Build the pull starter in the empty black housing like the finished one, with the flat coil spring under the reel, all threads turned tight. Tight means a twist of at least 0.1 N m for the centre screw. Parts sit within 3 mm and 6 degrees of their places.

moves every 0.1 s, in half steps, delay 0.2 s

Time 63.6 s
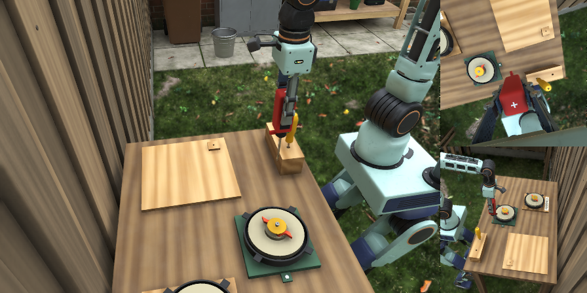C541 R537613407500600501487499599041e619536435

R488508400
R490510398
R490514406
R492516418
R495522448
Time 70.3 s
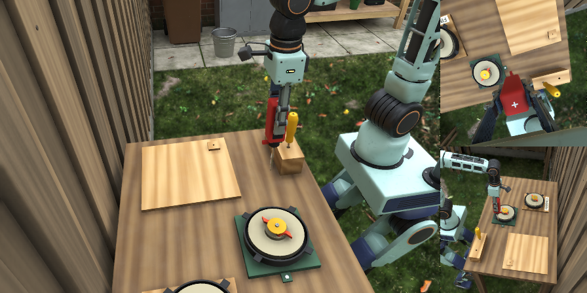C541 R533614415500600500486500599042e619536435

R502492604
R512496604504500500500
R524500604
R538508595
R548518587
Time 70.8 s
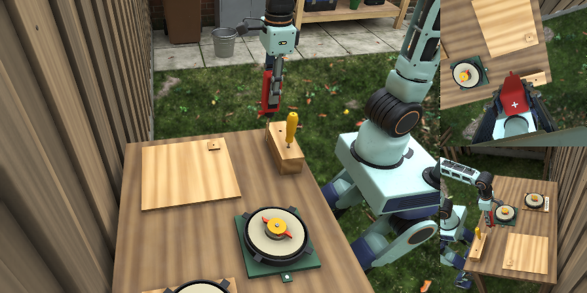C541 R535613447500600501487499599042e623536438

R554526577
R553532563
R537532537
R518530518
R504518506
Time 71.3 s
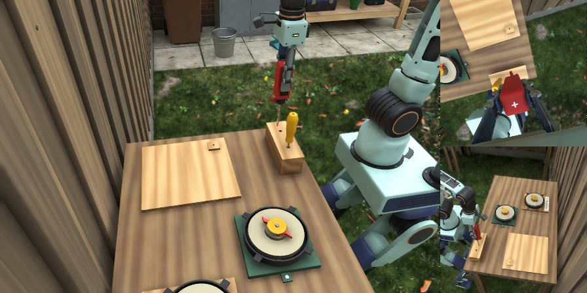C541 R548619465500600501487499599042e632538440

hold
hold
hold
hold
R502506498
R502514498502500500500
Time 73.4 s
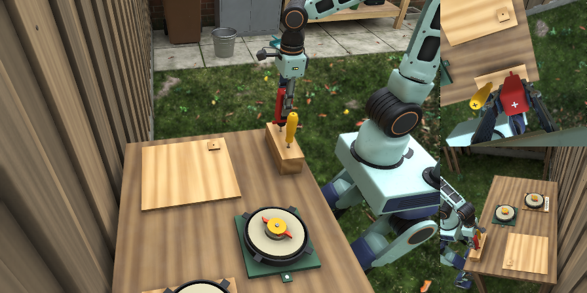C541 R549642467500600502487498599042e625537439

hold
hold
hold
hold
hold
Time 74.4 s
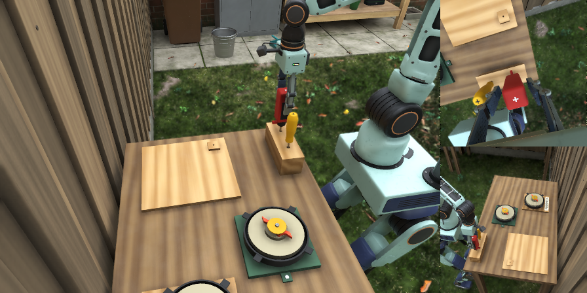C541 R549635466500600502486498599074e629537439

R500406498
R500424498
R500448498
R500468498
R498488500
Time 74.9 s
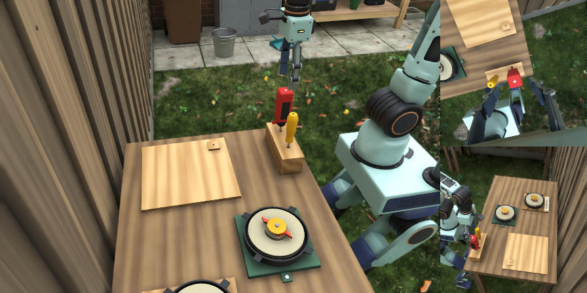C541 R549613466500600502487498599079e633538440

hold
hold
hold
hold
hold
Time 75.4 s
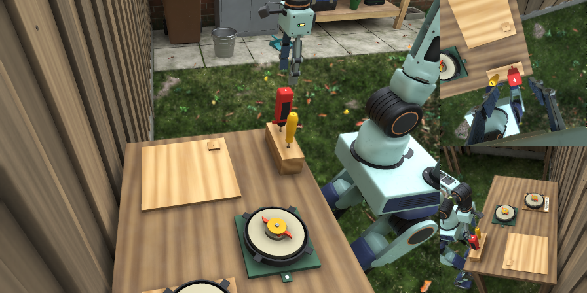C541 R549612466501600502486498599079e633538440

hold
hold
hold
hold
hold
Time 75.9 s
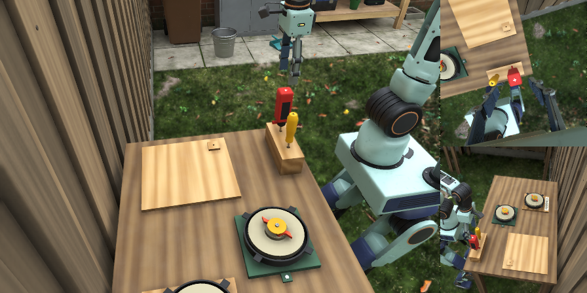C541 R549612466501600502486498599079e633538440

done
